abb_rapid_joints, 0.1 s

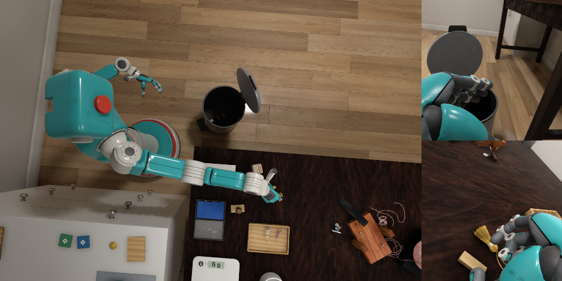R joints 62 49 22 48 -8 -71 50, 366 -563 785, 34 -8 -94, -6 -100 7, 16, tips 11 13 72, 11 48 73, 4 29 49, -7 27 43, -14 26 39. L joints -4 25 -3 107 91 -67 -12, 255 64 641, -38 -79 -48, -89 45 -4, 63, tips 10 8 81, 14 -69 82, 3 -70 83, -8 -70 80, -19 -69 68. Torso joints 171. Camera 262 -323 1639, 5 6 -100, 76 -65 0
T_ROB_R: MoveAbsJ [62.4,48.8,22.4,47.6,-7.7,-70.6,50.4], vmax, fine, tool0;
T_ROB_R: g_MoveTo 16.0;
T_ROB_R: Set_thumb [10.6,12.7,72.2];
T_ROB_R: Set_index [10.9,48.3,72.8];
T_ROB_R: Set_middle [4.1,28.9,48.7];
T_ROB_R: Set_ring [-6.9,26.8,43.4];
T_ROB_R: Set_little [-14.0,26.1,39.3];
T_ROB_L: MoveAbsJ [-3.5,24.8,-3.2,106.5,90.6,-67.1,-12.1], vmax, fine, tool0;
T_ROB_L: g_MoveTo 63.4;
T_ROB_L: Set_thumb [9.9,7.6,81.4];
T_ROB_L: Set_index [13.9,-69.4,82.1];
T_ROB_L: Set_middle [2.6,-69.7,82.7];
T_ROB_L: Set_ring [-8.3,-70.2,80.2];
T_ROB_L: Set_little [-18.6,-68.6,67.6];
Set_torso [170.7];

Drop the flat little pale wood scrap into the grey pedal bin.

T_ROB_R: MoveAbsJ [61.9,48.5,22.5,47.5,-7.7,-70.2,50.6], vmax, fine, tool0;
T_ROB_R: g_MoveTo 15.2;
T_ROB_R: Set_thumb [10.6,13.7,72.2];
T_ROB_R: Set_index [10.9,47.3,72.8];
T_ROB_R: Set_middle [4.1,28.9,48.6];
T_ROB_R: Set_ring [-6.9,26.8,43.3];
T_ROB_R: Set_little [-13.6,26.2,39.3];
